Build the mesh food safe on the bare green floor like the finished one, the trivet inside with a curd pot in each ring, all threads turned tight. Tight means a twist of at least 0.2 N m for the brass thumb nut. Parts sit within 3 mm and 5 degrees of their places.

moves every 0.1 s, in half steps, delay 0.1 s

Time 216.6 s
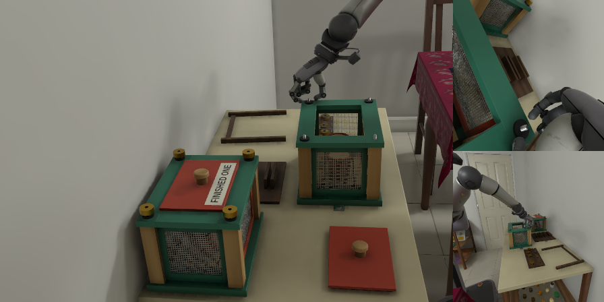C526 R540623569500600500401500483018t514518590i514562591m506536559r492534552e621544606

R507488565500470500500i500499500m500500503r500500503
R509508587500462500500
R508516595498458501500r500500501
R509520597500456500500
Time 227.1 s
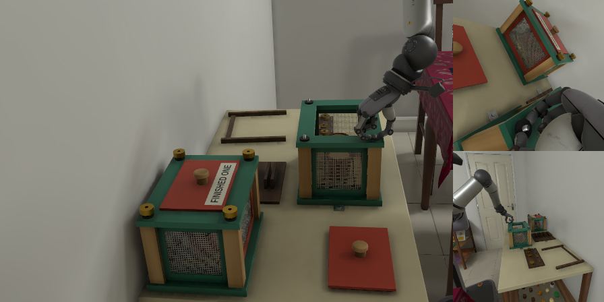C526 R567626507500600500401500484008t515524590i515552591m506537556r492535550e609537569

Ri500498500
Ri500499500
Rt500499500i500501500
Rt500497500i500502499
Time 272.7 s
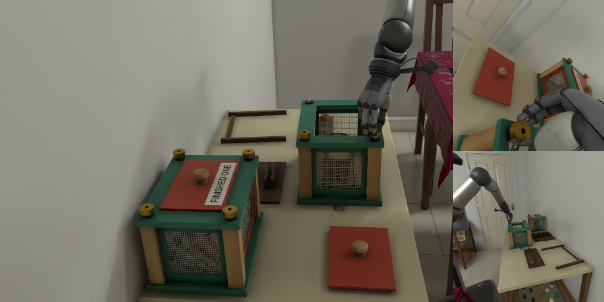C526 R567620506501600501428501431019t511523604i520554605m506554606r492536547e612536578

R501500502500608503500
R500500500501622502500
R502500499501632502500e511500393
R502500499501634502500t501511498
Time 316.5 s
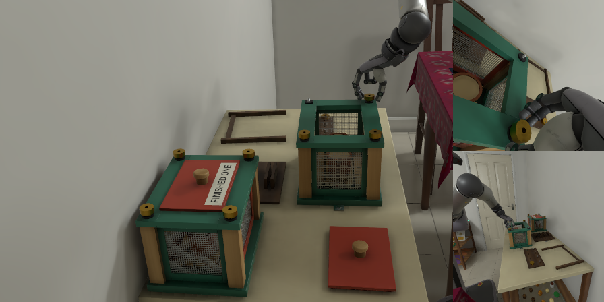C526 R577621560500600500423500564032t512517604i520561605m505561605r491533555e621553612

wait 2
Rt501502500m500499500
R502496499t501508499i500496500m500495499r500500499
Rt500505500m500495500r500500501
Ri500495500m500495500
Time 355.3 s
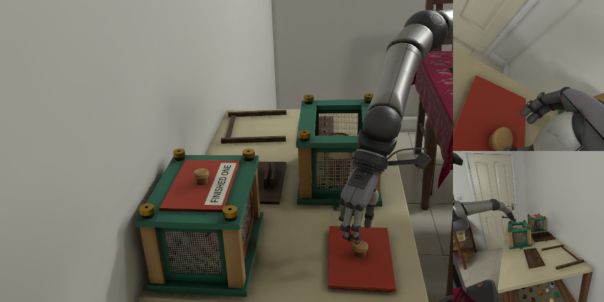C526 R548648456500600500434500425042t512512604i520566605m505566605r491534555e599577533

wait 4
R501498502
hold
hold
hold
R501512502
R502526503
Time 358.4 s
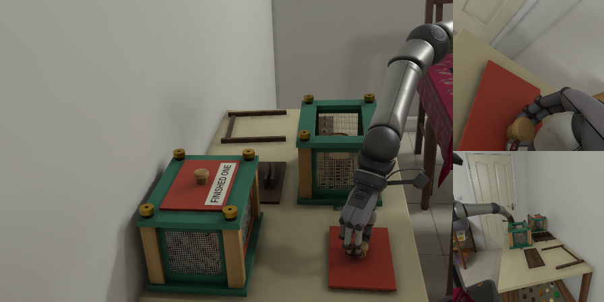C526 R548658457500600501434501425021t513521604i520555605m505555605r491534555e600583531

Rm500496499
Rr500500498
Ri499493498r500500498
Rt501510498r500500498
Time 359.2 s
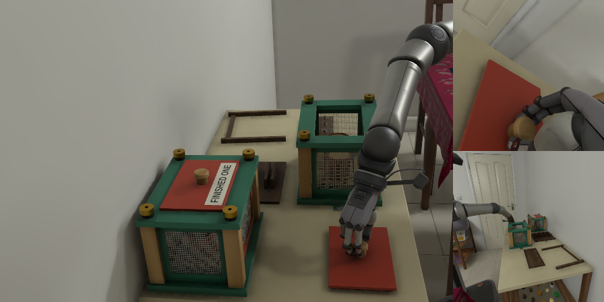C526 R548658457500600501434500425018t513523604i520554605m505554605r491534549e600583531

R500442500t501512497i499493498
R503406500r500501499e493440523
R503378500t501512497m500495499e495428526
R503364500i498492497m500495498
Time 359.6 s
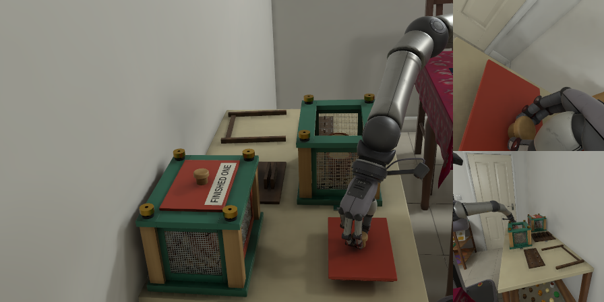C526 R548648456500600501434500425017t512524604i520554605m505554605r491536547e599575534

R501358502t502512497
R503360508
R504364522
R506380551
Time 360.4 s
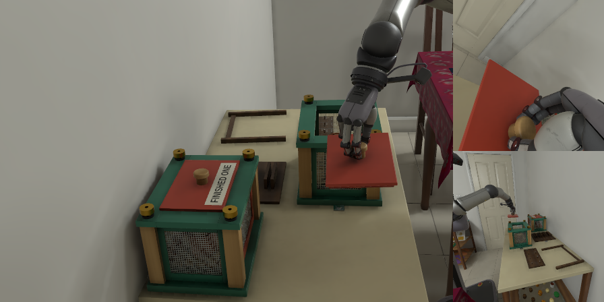C526 R549609469500600501434500425016t513524604i520553605m505553604r491536547e601552550

R512494640
R512498640e519484629
R511498638500498500500
R511498638
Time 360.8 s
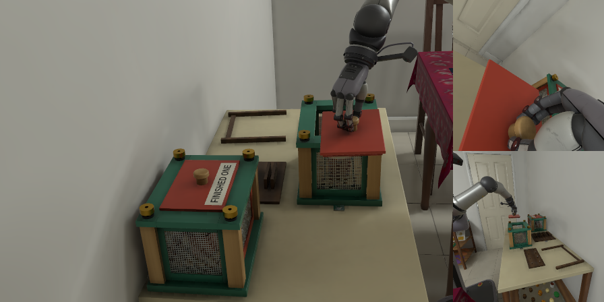C526 R551607493499600500434500425016t513524604i520553605m505553604r491536547e603545573

R511498638
R511496638
R510500634e547530610
R510512621e545538597
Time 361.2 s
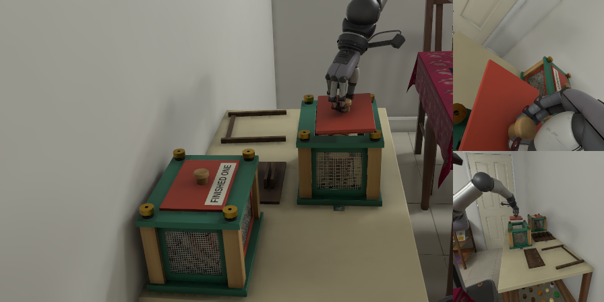C526 R552607520499600500435499424016t513524604i520553605m505553604r491536547e612548599

R509526599
R506534564
R503534530
R501522507
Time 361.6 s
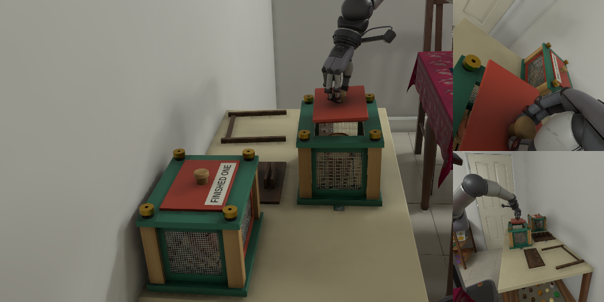C526 R554611536499600500435499424016t513524604i520553605m505553604r491536547e617552608

hold
R502502499
Rt500512497
hold
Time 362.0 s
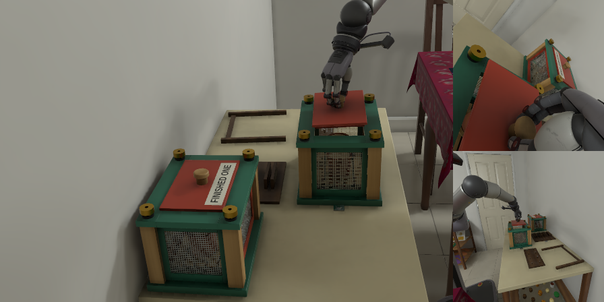C526 R554614537500600500435500424016t513524604i520553605m505553604r491536547e617553609

hold
hold
R502498496
R501498494
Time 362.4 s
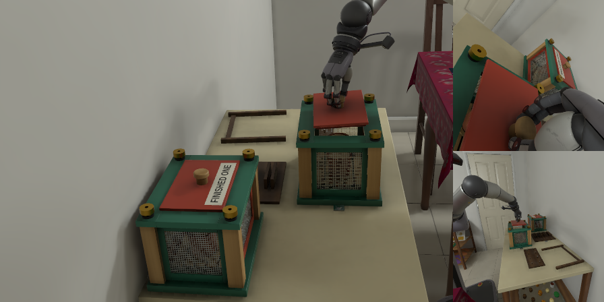C526 R554614537500600500435500424016t512524604i520553605m505553604r491536547e617553609

hold
hold
hold
hold
R504500499496504505500
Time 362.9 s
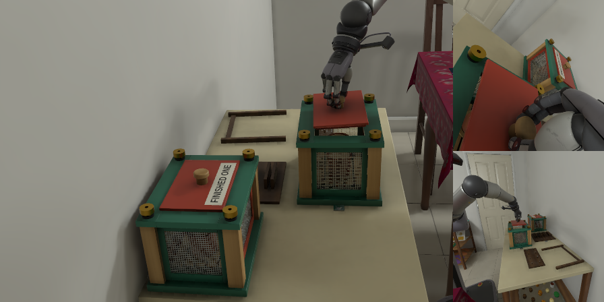C526 R554614537500600500435500424016t512524604i520553605m505553604r491536547e617553609

R507506499496508511500t502512497
R508518501496508511500
R506528501
R503530500
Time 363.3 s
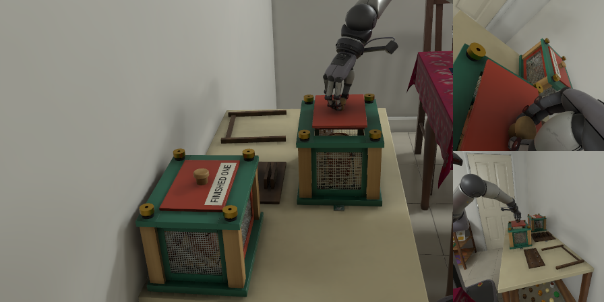C526 R554616537495600498432495427016t512524604i520553605m505553604r491536547e618553609

R500526497
hold
R503506498
hold
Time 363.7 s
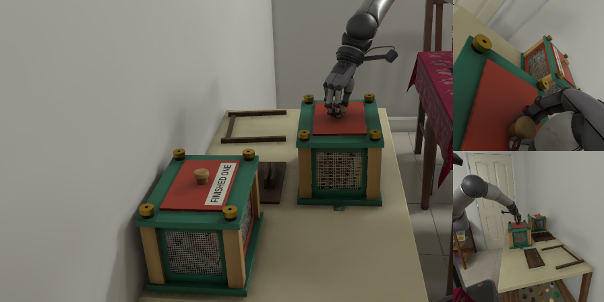C526 R554621537494600498432495427016t512524604i520553605m505553604r491536547e617553609

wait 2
Rt501506498i500497499m500498499
Rt500501500i500499500m500499500
Rt500498500i500501500m500501500
Rt500497500i500503500m500503500
Rt500497500i500504500m500504500
Rt500493500i500509500m500509500r500499502
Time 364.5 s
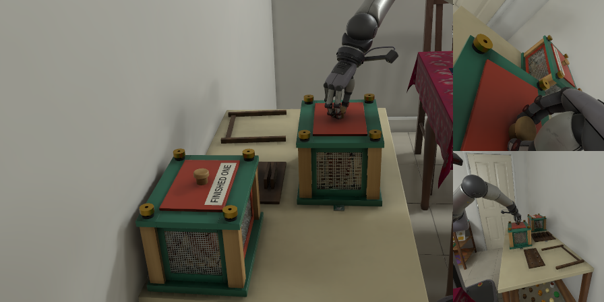C526 R554621537494600498432495427021t511522604i520555605m505555605r491536547e617553609

Rt501493500m500508500r500499504
Rt501494500r500498505
Ri500502500r500499505
Ri500501500r500499504
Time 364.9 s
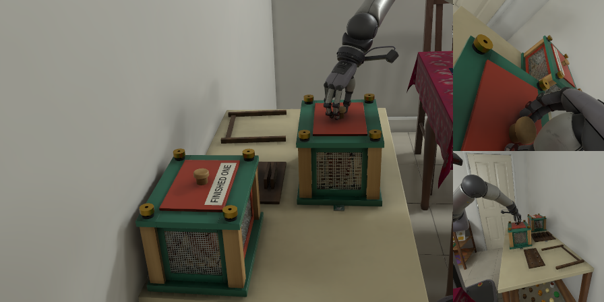C526 R554620537494600498432495427036t512515604i520564605m505564605r491534551e617553609

R502488499
R502468499
R504442499t500498500i500502500m500502500r500500501e514494512
R512418499
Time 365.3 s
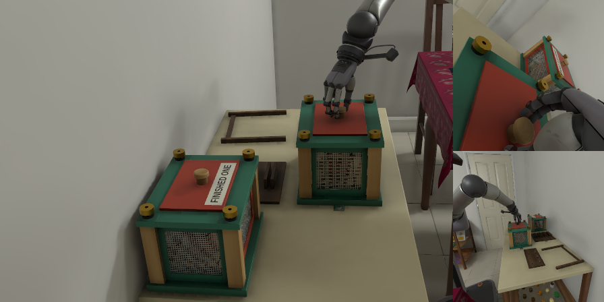C526 R554619537494600498432495427038t512514604i520564605m505564605r491533555e618553609

R533410500t500493500i500507500m500507500
R560414502
R582422505t500493500i500507500m500507500
R590430506t500493500i500507500m500507500
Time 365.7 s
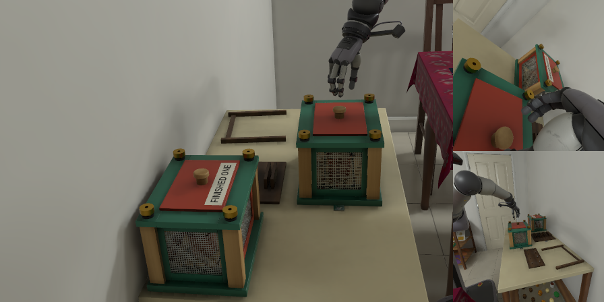C526 R559605537494600498432494427049t512508604i520570605m505570605r491534555e623550612

R585440505t501494500i500506500m500506500e554500534
R571452503t501493500i500506500m500506500e542506528
R551466501
R527480499t500497500
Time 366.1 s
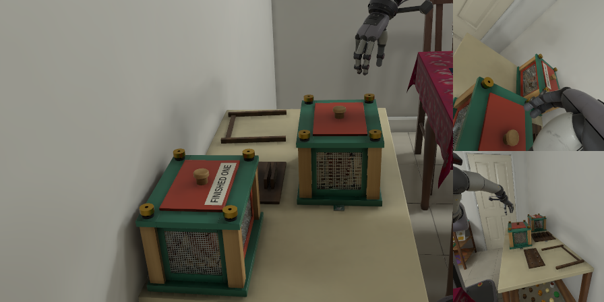C526 R573594538494600498432494427064t513501604i520578605m505578605r491534555e633549618

R512492499
hold
hold
hold
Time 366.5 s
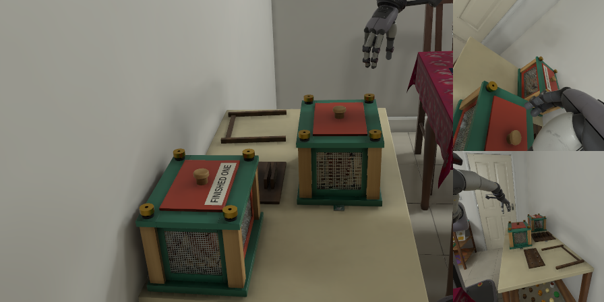C526 R577591539494600498432495427070t513498604i520580605m505580605r491534555e635549620

hold
R499500498
hold
hold
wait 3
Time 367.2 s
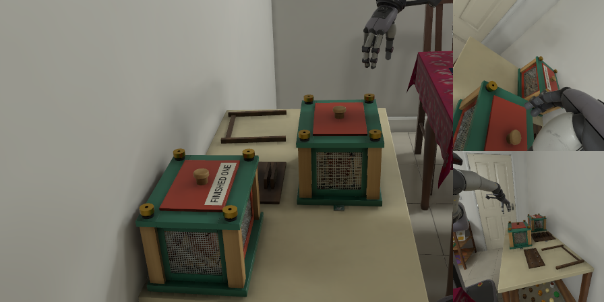C526 R577591539494600498432495427070t513498604i520580605m505580605r491534555e635549620

hold
hold
hold
hold
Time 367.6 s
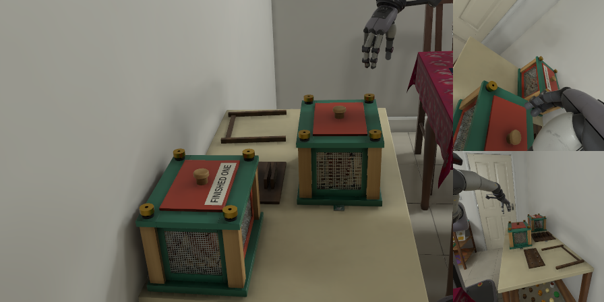C526 R577591539494600498432495427070t513498604i520580605m505580605r491534555e635549620

done
